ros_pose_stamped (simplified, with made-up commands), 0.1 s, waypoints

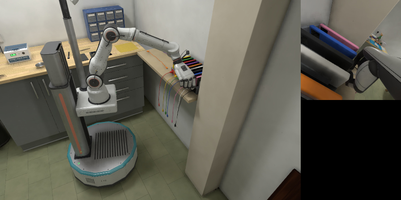R 700 -177 925, 12 -1 -99, 31 -95 5, 1, tips 24 50 155, 25 82 157, 9 64 89, -15 61 80, -31 59 72. Base. Camera 241 -1273 1728, 13 78 -61, 98 -18 -1
pose: {position: {x: 0.7003, y: -0.1769, z: 0.9252}, orientation: {x: 0.985, y: 0.159, z: 0.060, w: 0.016}}
gripper: {position: 0.0010}
thumb: {thumb_x: 0.0242, thumb_y: 0.0504, thumb_z: 0.1545}
index: {index_x: 0.0255, index_y: 0.0816, index_z: 0.1574}
middle: {middle_x: 0.0095, middle_y: 0.0637, middle_z: 0.0893}
ring: {ring_x: -0.0146, ring_y: 0.0607, ring_z: 0.0796}
little: {little_x: -0.0312, little_y: 0.0594, little_z: 0.0719}
base: {forward: 0.0000, left: 0.0000, turn_left: 0.000}

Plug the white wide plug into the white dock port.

pose: {position: {x: 0.6984, y: -0.1765, z: 0.9251}, orientation: {x: 0.984, y: 0.166, z: 0.061, w: 0.016}}
gripper: {position: 0.0005}
thumb: {thumb_x: 0.0252, thumb_y: 0.0585, thumb_z: 0.1506}
index: {index_x: 0.0267, index_y: 0.0740, index_z: 0.1537}
middle: {middle_x: 0.0095, middle_y: 0.0638, middle_z: 0.0894}
ring: {ring_x: -0.0148, ring_y: 0.0611, ring_z: 0.0793}
little: {little_x: -0.0306, little_y: 0.0594, little_z: 0.0718}
base: {forward: 0.0000, left: 0.0003, turn_left: 0.000}
